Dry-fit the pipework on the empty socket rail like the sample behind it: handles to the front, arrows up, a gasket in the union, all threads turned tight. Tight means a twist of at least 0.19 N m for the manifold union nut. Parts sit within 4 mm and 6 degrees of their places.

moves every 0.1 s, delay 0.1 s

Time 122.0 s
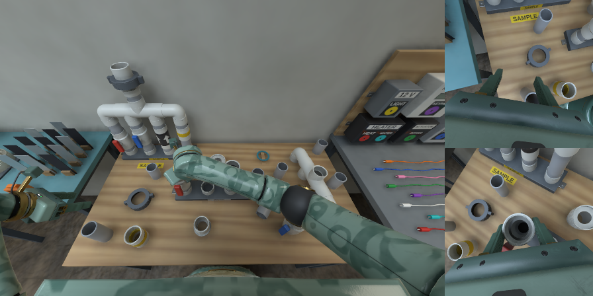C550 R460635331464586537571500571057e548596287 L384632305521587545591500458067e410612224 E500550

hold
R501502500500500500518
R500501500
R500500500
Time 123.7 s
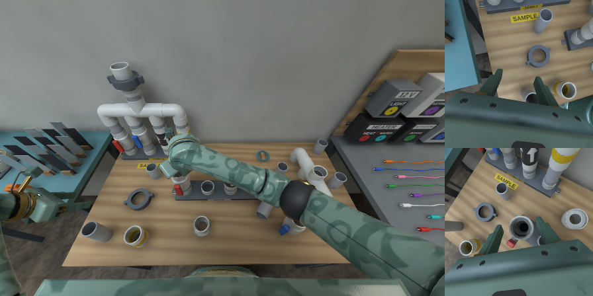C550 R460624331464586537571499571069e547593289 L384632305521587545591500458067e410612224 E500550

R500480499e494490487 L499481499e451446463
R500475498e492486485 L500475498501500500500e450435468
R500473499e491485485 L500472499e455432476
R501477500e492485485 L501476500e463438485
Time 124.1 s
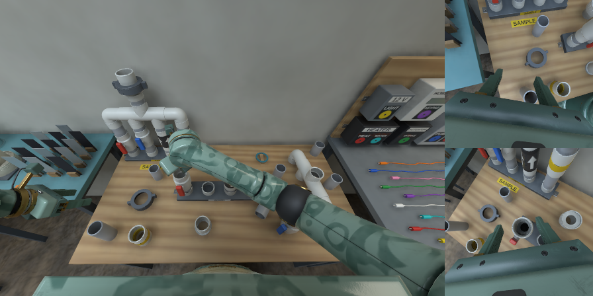C550 R461623333464586537571499571069e545596287 L384630307520587545591500458067e393600214 E500550

R500481500e492485485 L500480500e471443491
R500489500e493489484 L500488499e478451495
Re494497487 Le484467498
L500500499
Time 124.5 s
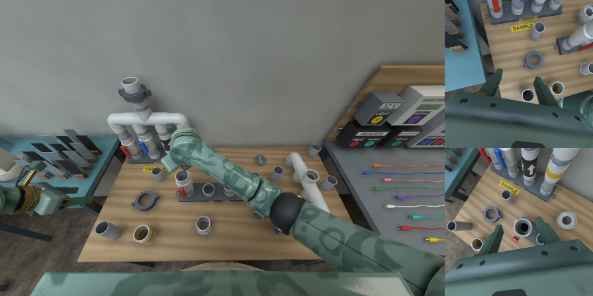C550 R460624336464586537571500571069e541599283 L384632309521587545591500458067e380584212 E500550

hold
hold
hold
Re505497505
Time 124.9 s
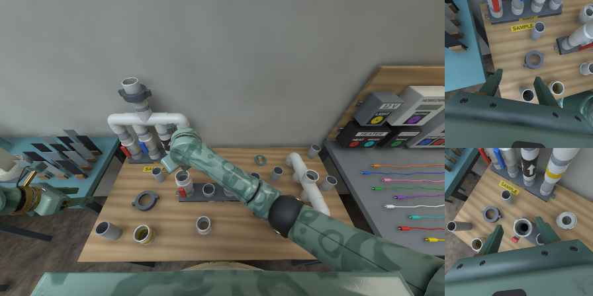C550 R460624336464586537571500571069e540599282 L384632309521587545591500458067e378580212 E500550

Re513490517
Re519482526
Re520476530
Re517472529
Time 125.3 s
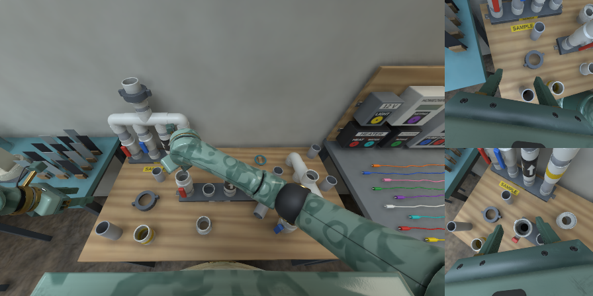C550 R460624336464586537571499571069e544595288 L384632309521587545591500458067e378581212 E500550

Re515470527
Re512468525
R501500500e507476517
Re503489507
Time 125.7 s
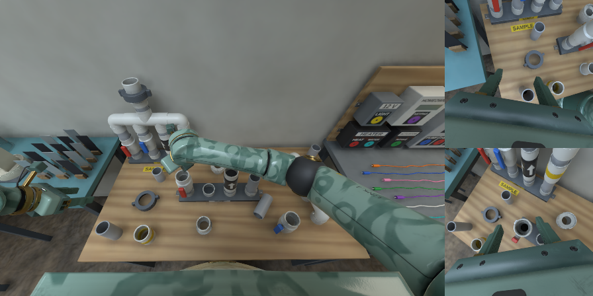C550 R460624336464585537571499571069e550583299 L384632309521587545591500458067e378581212 E500550

hold
hold
hold
R513502494496492496500
R527504487492484490500
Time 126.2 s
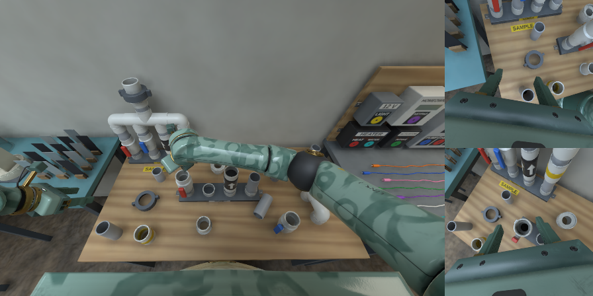C550 R461624336464586537571500571069e551580301 L384632309521587545591500458067e378581212 E500550

R543506482489475484500 L501499500
R553508478488469479500
R559509477489466476500
R560508477491465474500
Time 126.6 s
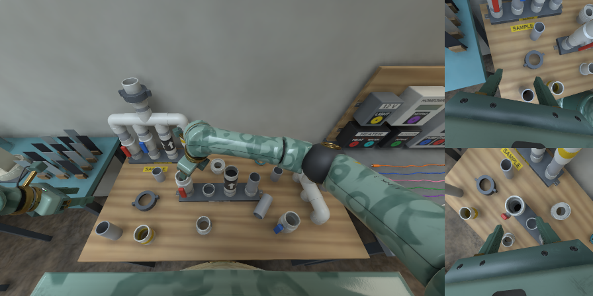C550 R476627329474596514544498590069e560576304 L384632309521587545591500458067e378581212 E500550

R561507479495465473500
R562507481498465473500
R563506482501466472500
R562506484504466472500
